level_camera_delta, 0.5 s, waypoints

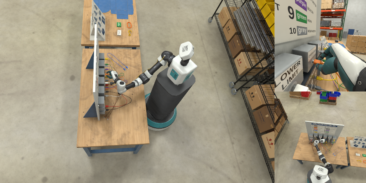R -100 1685 1037, -68 65 36, -2 -50 87, 1, tips 15 37 124, 15 60 125, 7 46 62, -10 44 56, -22 42 50. Base. Camera 1968, 11 88 45, 99 -12 0

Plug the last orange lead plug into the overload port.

R503499500500500500517t500487500i500511500m500499506r500499503l501498505 B500500500
